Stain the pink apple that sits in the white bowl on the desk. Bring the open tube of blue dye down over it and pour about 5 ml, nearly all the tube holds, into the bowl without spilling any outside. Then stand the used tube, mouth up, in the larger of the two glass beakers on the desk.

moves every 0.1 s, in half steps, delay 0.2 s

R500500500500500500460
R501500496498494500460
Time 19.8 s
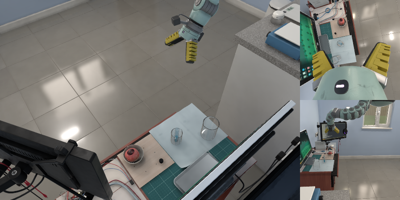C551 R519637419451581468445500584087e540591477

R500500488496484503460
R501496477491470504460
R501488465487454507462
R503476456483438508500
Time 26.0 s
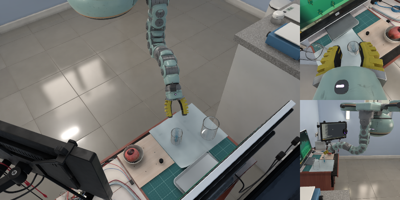C551 R520700395513557419401500484044e502680475

R500504500
hold
hold
hold
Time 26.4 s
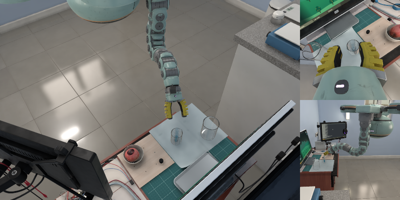C551 R519702395513557419401500484044e502683475

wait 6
R500506492
R499514484
R498522472e485498475
R497528466500498500489e479496468
R500528461e484494462
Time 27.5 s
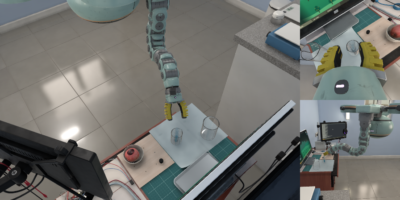C551 R519703394513557419401500484044e502684474

R503528463e492494463
R504524471e498496470
R501514477e501496477
R500508490e502498487
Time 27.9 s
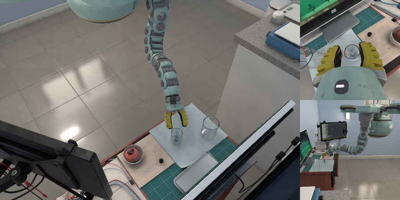C551 R520709386514557419401500483044e499683467

R501502496e501498496
Re500500498
R500500500500500500475
hold
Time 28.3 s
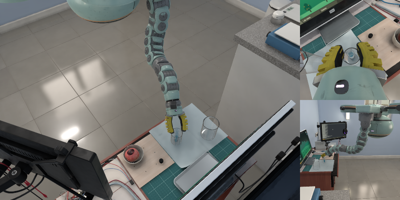C551 R520711383514557419401500483034e499682464

hold
hold
hold
hold
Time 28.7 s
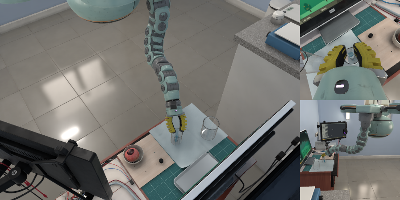C551 R520711383514557419401500483019e499682464

hold
hold
R500490500500502500500
R500474500500502500490e488484492
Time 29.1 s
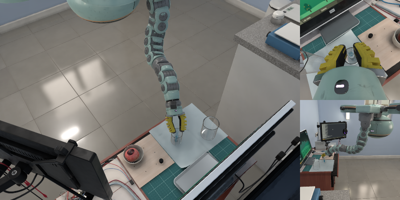C551 R520711383514557419401500483017e499682464

R500452500500502500500e475470487
R500440498e468458482
R500432498e472454481
R500432498500500500496
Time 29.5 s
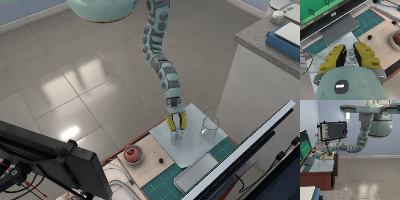C551 R520706383513557419401500484017e496679463

R491444494501506496500
R480462492504512491500
R466478484509520482500
R458494482511528475500
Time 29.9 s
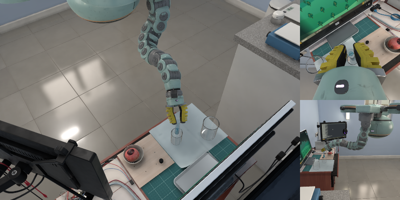C551 R519693383512557419401501485015e492671460

R449500478512536469500
R442500475513544463500
R433502473514550458500
R429508472515554454500
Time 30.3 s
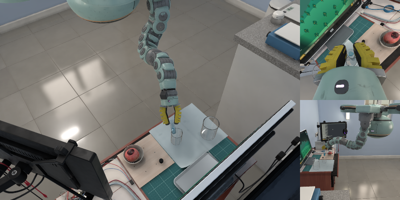C551 R512691380507561421402517504017e491670456

R427516472515558452500
R427524472513560453500
R427526472511562453500
R429532474509562455500
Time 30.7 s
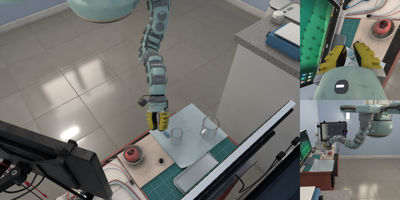C551 R498693374499568427420543541017e490668451

R434532475508558460500
R440534477509554463500
R449528480506548468500
R458524484503540475500
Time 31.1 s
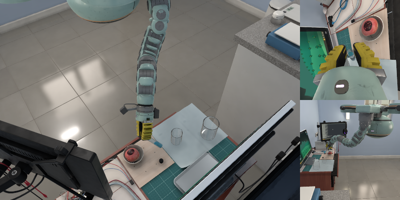C551 R483699368492575434461558571017e489665443

R470518492503528483500
R481512496502518489500
R489506498501510494500
R498504498500504498500
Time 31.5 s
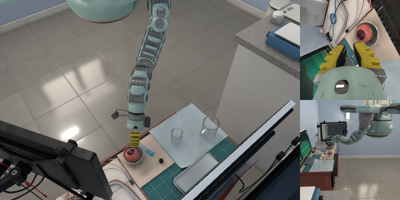C551 R475704365489579439493560580017e488662437

hold
hold
hold
R498504500499510494500
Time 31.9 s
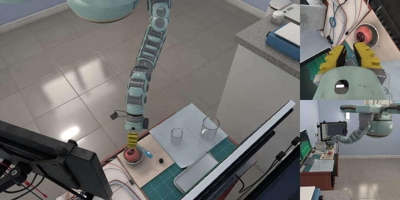C551 R474705364488579440498560580017e488661436

R498506500499518486500
R500512502498526480500
R500516502497530476500
R501520504496536472500
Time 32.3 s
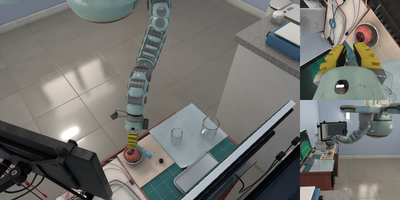C551 R473706364488579440506561579017e488661436

R498520502498540470500e499504496
R500518502498540470500e501502494
R498516500498540470500
R498512502496540470500
